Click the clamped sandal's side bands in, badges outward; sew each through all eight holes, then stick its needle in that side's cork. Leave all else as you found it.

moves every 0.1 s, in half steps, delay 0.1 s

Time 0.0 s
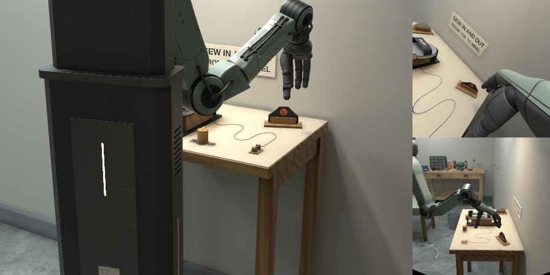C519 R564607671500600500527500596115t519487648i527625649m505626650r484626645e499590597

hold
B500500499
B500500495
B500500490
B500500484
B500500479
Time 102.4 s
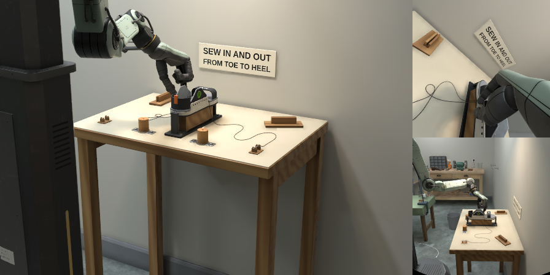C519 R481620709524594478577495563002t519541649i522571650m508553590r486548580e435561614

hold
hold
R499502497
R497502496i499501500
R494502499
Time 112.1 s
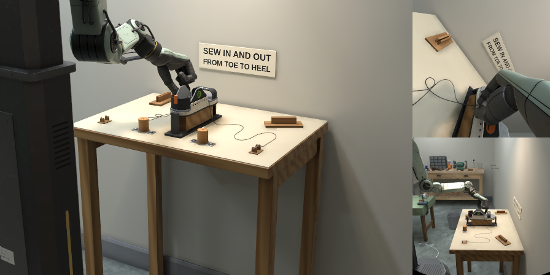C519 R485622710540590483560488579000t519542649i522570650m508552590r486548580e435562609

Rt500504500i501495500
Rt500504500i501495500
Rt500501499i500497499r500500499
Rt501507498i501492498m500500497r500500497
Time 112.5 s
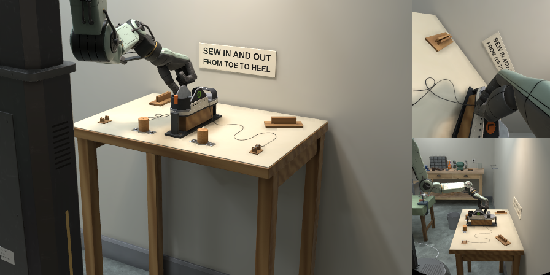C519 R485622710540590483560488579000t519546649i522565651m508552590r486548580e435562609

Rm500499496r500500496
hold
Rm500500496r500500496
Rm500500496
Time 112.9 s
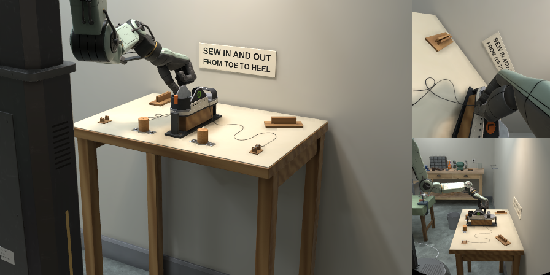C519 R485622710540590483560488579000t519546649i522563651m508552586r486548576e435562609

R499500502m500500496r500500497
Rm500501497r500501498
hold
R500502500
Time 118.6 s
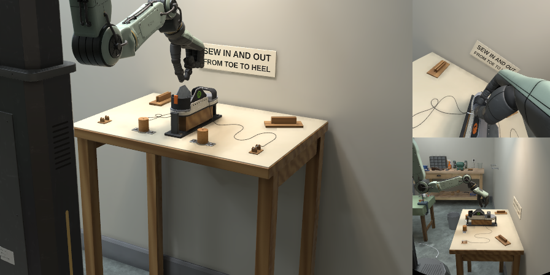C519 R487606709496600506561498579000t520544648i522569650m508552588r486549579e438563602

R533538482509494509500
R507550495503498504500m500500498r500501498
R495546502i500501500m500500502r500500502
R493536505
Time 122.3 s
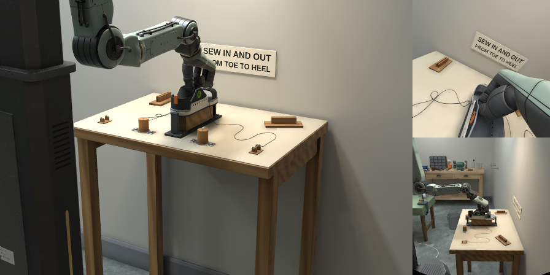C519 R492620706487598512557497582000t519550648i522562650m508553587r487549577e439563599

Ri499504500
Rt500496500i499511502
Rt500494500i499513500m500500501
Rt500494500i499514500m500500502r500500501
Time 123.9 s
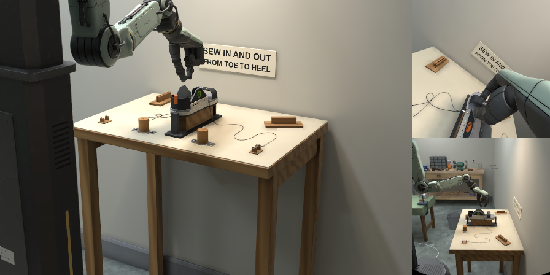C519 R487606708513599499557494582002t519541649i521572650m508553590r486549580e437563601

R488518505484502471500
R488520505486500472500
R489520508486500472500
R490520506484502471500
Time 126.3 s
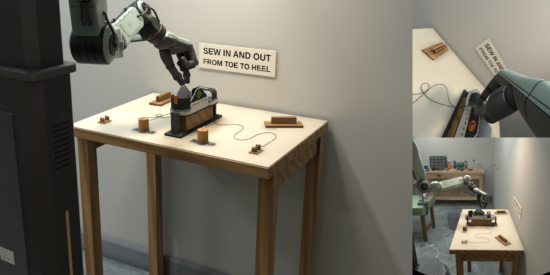C519 R485609709533593487558491581000t519544649i521570650m508553589r486548580e435563605

R514482492516498529500t500502499m500500501
R515484490518500530500t500502499i500498499m500500499r500500499
R517486489517500532500t500499500i500499500m500500501r500499500
R523492487516500529500
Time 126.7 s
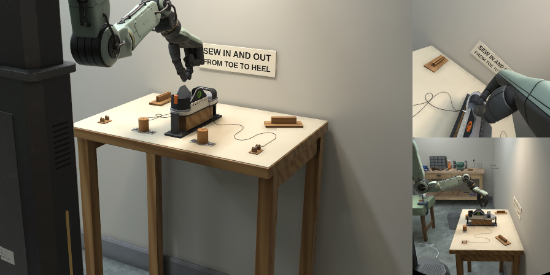C519 R487605708508600501559495580000t520546648i522568650m508553589r486549579e437563602

R533508482515500527500t500499501m500500501r500500501
R538526477514500524500
R526540487508500514500
R505548498502500505500
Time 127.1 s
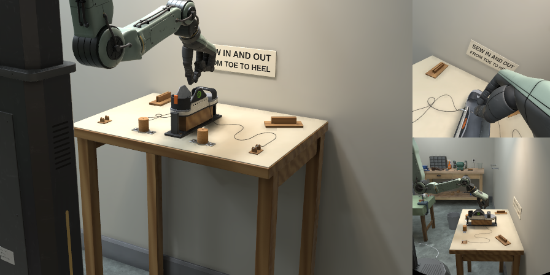C519 R493608704488599511560498580000t519545649i522568650m508553590r486548580e439563599

R494544503
R494536503
R494528503
R495522502
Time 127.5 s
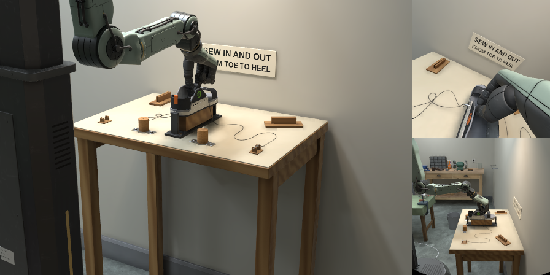C519 R493617705487599511560499580000t519545649i522568650m508553590r486548580e439563599

hold
R500502500
hold
hold
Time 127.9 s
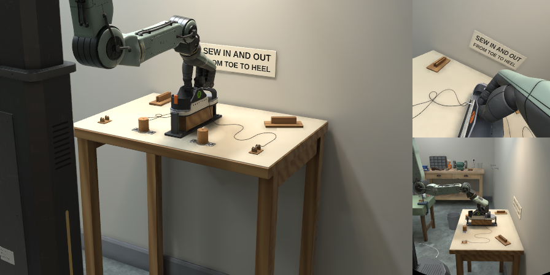C519 R492620705487599511560499580000t519545649i522568650m508553590r486548580e439563599

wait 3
R500502500
R500504500
hold
hold
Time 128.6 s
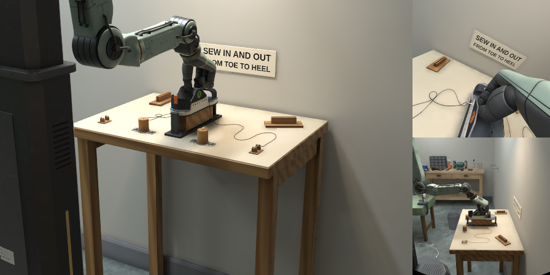C519 R492620705487599511560498580000t519545649i522568650m508553590r486548580e439563599

hold
R499500502
hold
hold
hold
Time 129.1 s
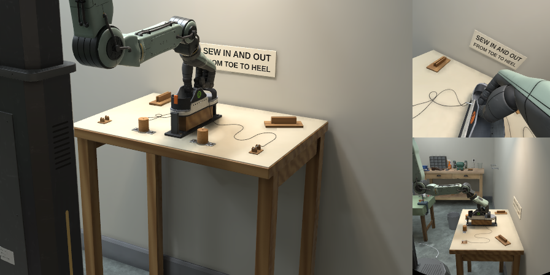C519 R492620705487599511560498580000t519545649i522568650m508553590r486548580e439563599

hold
Rt500504500i500497500
Rt500505500i501495500
hold
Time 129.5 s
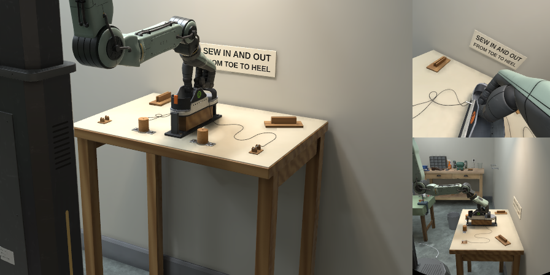C519 R492620705487599511560498580000t520546649i522568650m508553590r486548580e439563599

Rt500503499i500498499m500500499r500500499
Rt500503499i500497499m500500498r500500498
Rt500503499m500500497
R500502500r500500498
Rm500500498
hold
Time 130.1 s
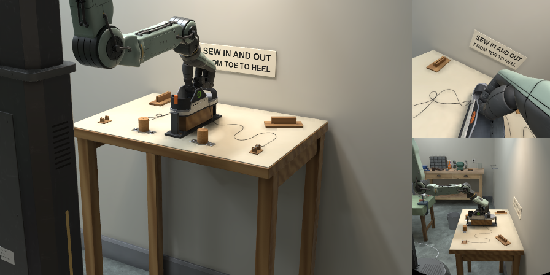C519 R492620705487599511560498580000t519551648i522563650m508553587r486548578e439563599

Rt500501500i500499500
Rt500499500i500501500m500500501r500500501
hold
Rt500499500i500501500
Rt500499500i500501500
Rt500498500i500502500
Rt500495500i499505500
Rt500495500i499505500
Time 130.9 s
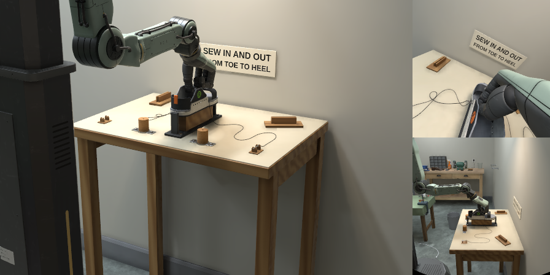C519 R492620705487599511560498580000t519549648i522565650m508553587r486548578e439563599

Rt500495500i499503500
Rt500496500i500499500
hold
Ri500499500
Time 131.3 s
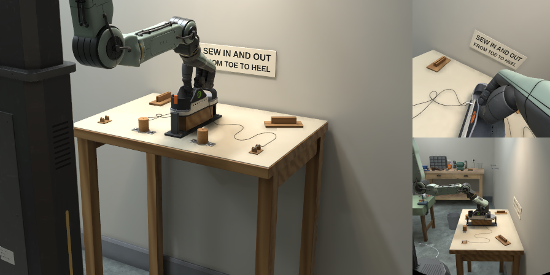C519 R492620705487599511560498580000t519545648i522568650m508553587r486548578e439563599

hold
hold
hold
Rt500501501i500498501m500500503r500500502
Rt500503501i500497501
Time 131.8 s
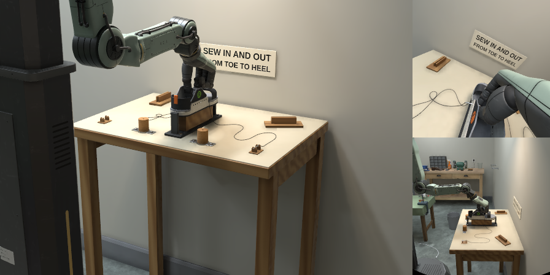C519 R492620705487599511560498580000t519544648i522567650m508553587r486548578e439563599

Ri500495500
Rt500505500
Rt500502499m500500499
Ri500497499r500500499
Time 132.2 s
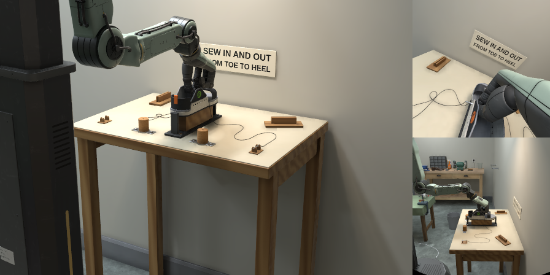C519 R492620705487599511560499580000t519545649i522565651m508553590r486548580e439563599

Rm500500498r500500498
hold
hold
R500500500t500503499m500500499r500500499
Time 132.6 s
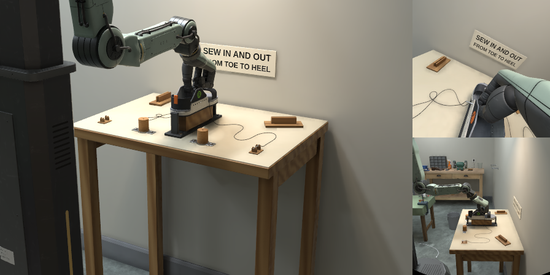C519 R492620705487599511560499580000t519545649i522564651m508553588r486548579e439563599

hold
R498500499m500500498
Rr500500499
hold
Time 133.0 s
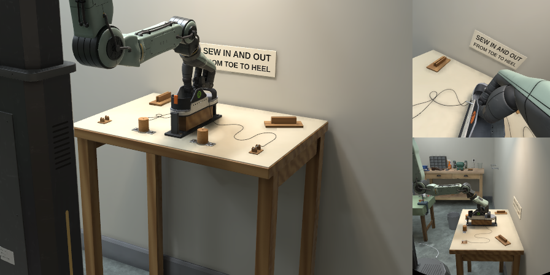C519 R492620705487599511560499580000t519545649i522564651m508553587r486548577e439563599

hold
hold
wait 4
R500498500
R501498498
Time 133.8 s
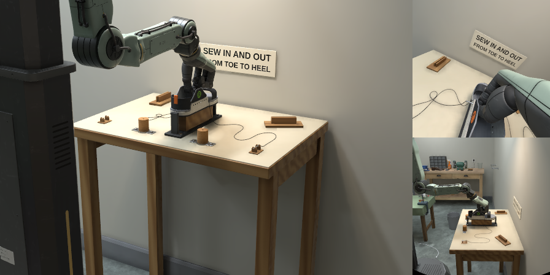C519 R492620705487599511560498580000t519545648i522564651m508553586r486548577e439563599

hold
R501498498
R503498499
R504498497
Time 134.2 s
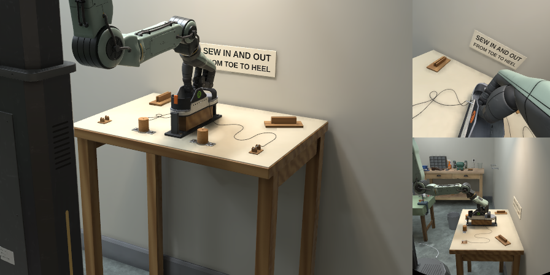C519 R492620705487599511560498580000t519545648i522565651m508553586r486548577e439563599

hold
hold
Rt501502500i501496499
hold
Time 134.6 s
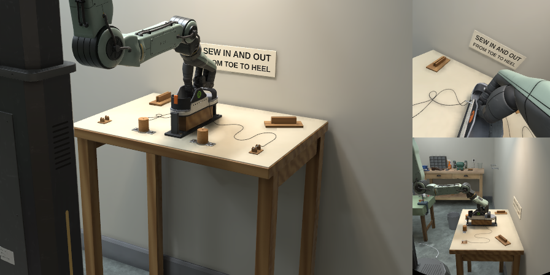C519 R492620705487599511560498580000t519546648i522564651m508553586r486548577e439563599

hold
Ri500497499
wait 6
Rt500503499i501496499r500501499
Rm500500499
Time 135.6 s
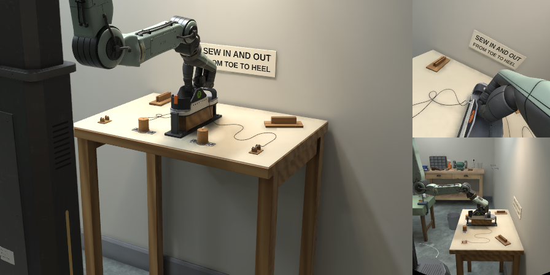C519 R493620705487599511560498580000t520546649i522564651m508553586r486548577e439563599

Rm500500498r500501498
Rt500503499
hold
hold
R501496498
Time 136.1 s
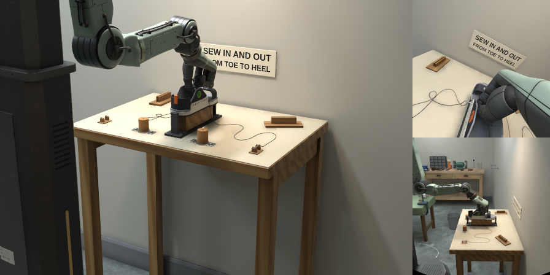C519 R493620705487599511560498580000t520546649i522564651m508553584r486550575e439563599

R503492499
R503494499
hold
hold
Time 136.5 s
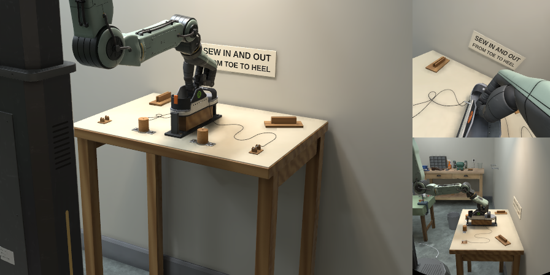C519 R493619705487599511560498580000t520547648i523563651m508553584r486550574e439563599

hold
hold
Rt500504499i500495498m500500499r500500499
Rt501507498i501493497m500500496r500501497
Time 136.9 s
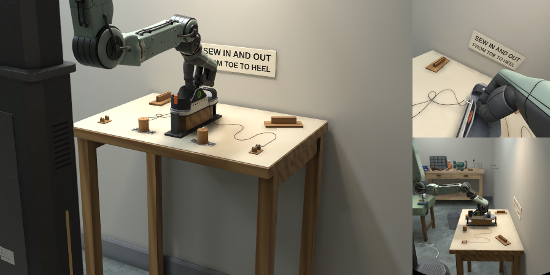C519 R493619705487599511560498580000t520547648i523561650m508553584r486550574e439563599

Rt501508498i501492497
Rt501509497i501491497m500500496r500501497
Rm500500497r500501497
Rt501506498i501494498m500500497r500501497
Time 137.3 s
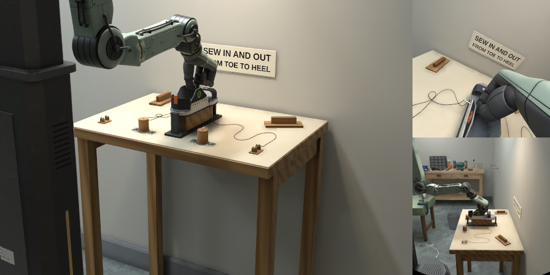C519 R493619705487599511560498580000t519548648i523560650m508553580r486551571e439563599

Rt502508497i502492497m500501497r500501497
Rt502510497i502490496
Rt502512496i502488495
Rt503513496i502487495
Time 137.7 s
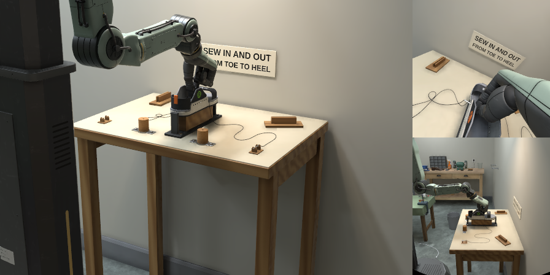C519 R493619705487599511560498580000t519548648i523561650m508554576r486552568e439563599

Rt502512496i501488496
Rt501505499i500495499m500501497r500501498
Rt501501499i500498499m500500501r500500501
Rt502503499m500499503r500498503
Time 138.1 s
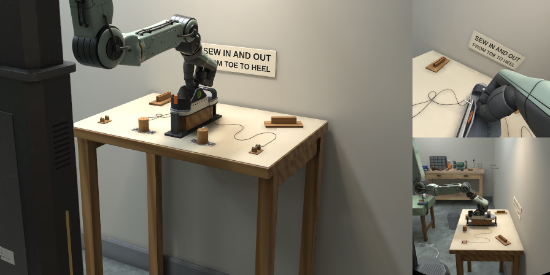C519 R493619705487599511560498580000t518547648i523561650m508554575r486552567e439563599

Rt501503499i500501500m500498507r500497506
Rt501505499i500501500m500499506r500498505
Ri500502501m500500505r500499504
Rt501504499i500503501m500500504r500500503
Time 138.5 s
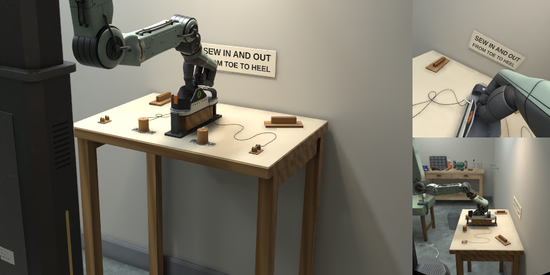C519 R493619705487599511560498580000t518545649i523559649m508553582r486549573e439563599

Rt501503499i500503501m500500503r500499503
Ri500501500m500500502
hold
R500496500m500500501r500500501
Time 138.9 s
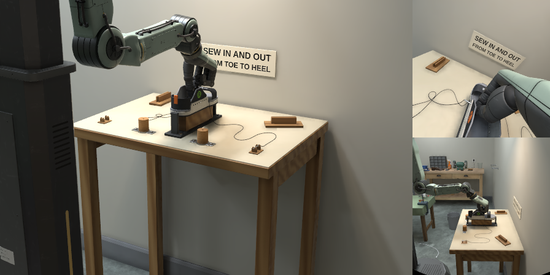C519 R493619705487599511560498580000t518546648i523562650m508553585r486549576e439563599

R504478497t501501500i500504501m500500502r500500501
R505458496t501498500i499509501m500500503r500500503
R498440499497500496500t501496500i499512502m500500504r500500503
R487436507496500491500t500501500i499506501
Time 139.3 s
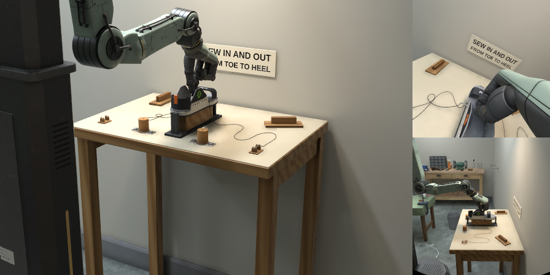C519 R494612704488599511560498580000t519544649i523562650m508553588r486548578e439563599

R474456518489500483500t500499500i499507500
R464484524486500476500t500497500i498508500
R467502523484500471500i499508500
R477510517484500471500i499504499
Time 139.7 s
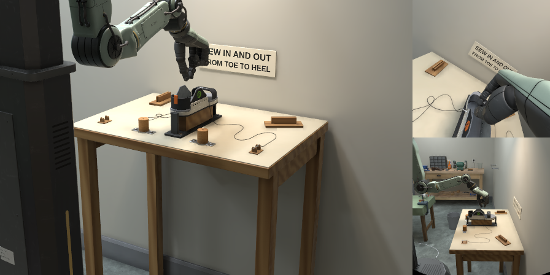C519 R488605707503600503559496580000t519542649i522570651m508553590r486549579e438563601

R484514512484500471500
R486518508484500471500
R488518509484502471500t501500500
R490518510484502471500
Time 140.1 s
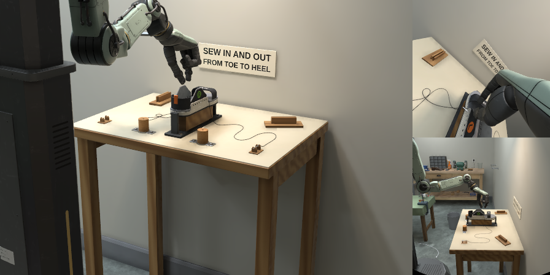C519 R486608709523597493558492581003t519540648i521572650m508553590r486549579e436563604

R490520510484500471500
R491522509483500472500
R491522509483500472500
R491520509484500471500
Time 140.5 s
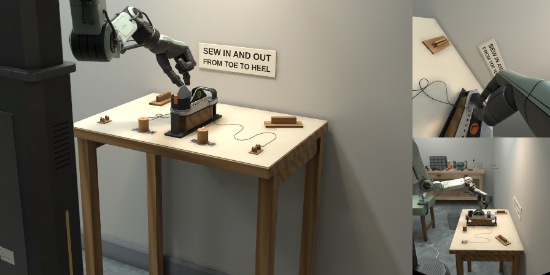C519 R485612711546586480557489581003t520540648i521572650m508553590r486549579e434562609

R490522506484500471500
R492520507485500473500
R495512504491500484500
hold
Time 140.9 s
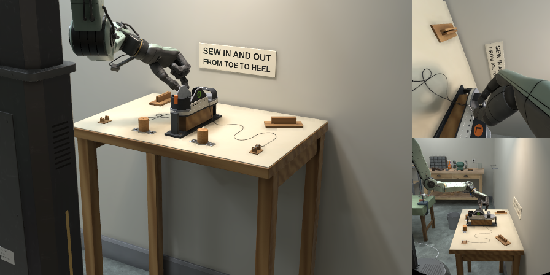C519 R483616712563572471554486583003t520540648i521572650m508553590r486549579e432560616

hold
hold
hold
R499500502
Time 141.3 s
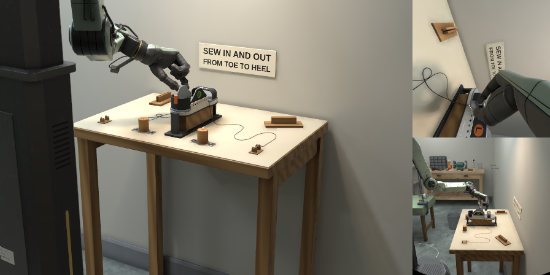C519 R483616712563572471554486583003t520540648i521572650m508553590r486549579e432560617

hold
hold
hold
R503504499505500507500
R504510497510502515500
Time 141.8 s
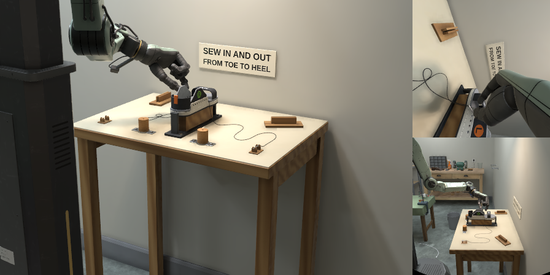C519 R483616712563572471554486583003t520540648i521572650m508553590r486549579e432560617

R505514496511502517500
R505514496511502517500
R506514497509502516500
R505514498510502515500
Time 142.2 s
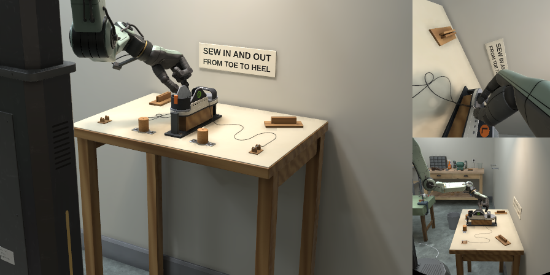C519 R484619712554581475557487581003t520540648i521572650m508553590r486549579e433561614

R505514496512502516500
R505512496512502516500
R504508497
R500502500501500503500
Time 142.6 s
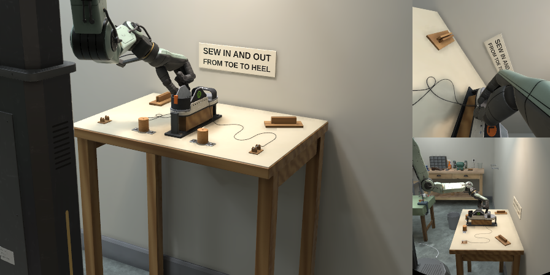C519 R484622711543588481560487579003t520540648i521572650m508553590r486549579e435562611

R500500500
hold
hold
R500500500
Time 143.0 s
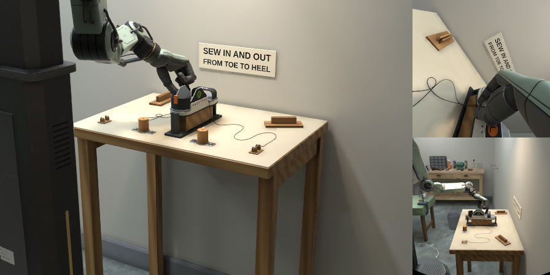C519 R484623711542589482560488579003t520540648i521572650m508553590r486549579e435562611

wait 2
Rt500501500i500499500
Rt500504500i501496500
hold
Rt500504500i501496500
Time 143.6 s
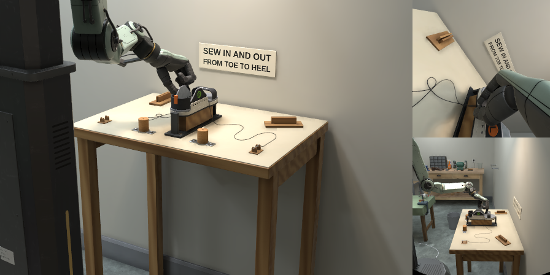C519 R484623711542589482560488579001t520541648i521571650m508553590r486549579e435562611

Rt500504500i500496500
Rt500504500i500496500
Rt500504500i500496500
Rt500501500i500499500
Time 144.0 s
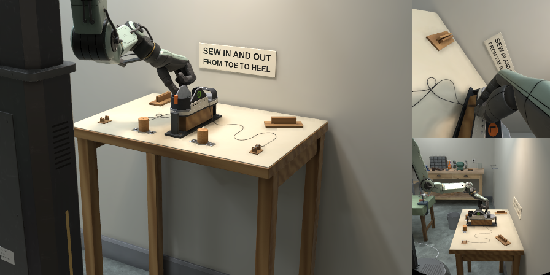C519 R484623711542589482560488579000t520545649i522566650m508553590r486549579e435562611

Rt500506498i501494498m500500497r500500498
Rm500499496r500500496
Ri501494498
Rm500500496r500500497
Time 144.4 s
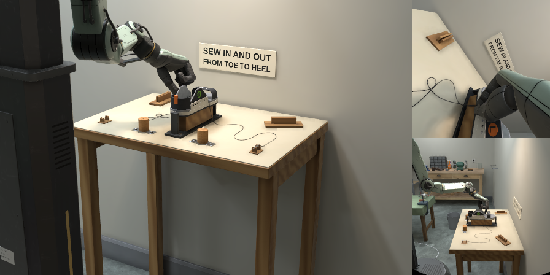C519 R484623711542589482560488579000t520546649i522565650m508553588r486549578e435562611

Rm500500496r500500497
Rm500500496r500501497
hold
Rm500501497r500501498
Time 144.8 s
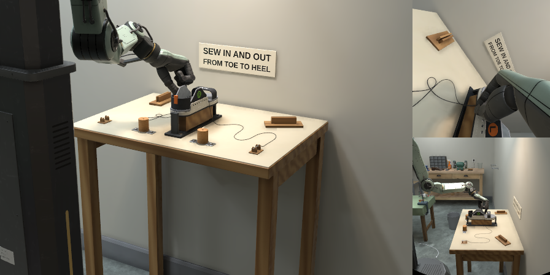C519 R484623711542589482560488579000t520546649i522565650m508552583r486549574e435562611

R499500497501496503500
R497498496502494505500
R498498495503494506500
R498500495502494505500
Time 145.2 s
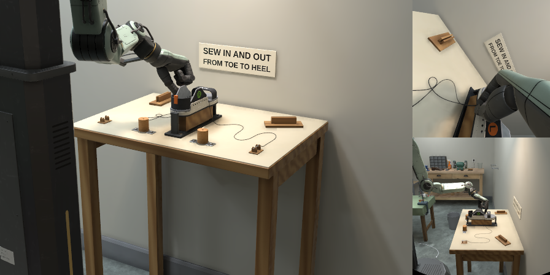C519 R484623711541590483559488580000t520546649i522565650m508553580r486550571e435562609

R497500496499496502500
R501500498497498496500
R500502500497500496500
hold
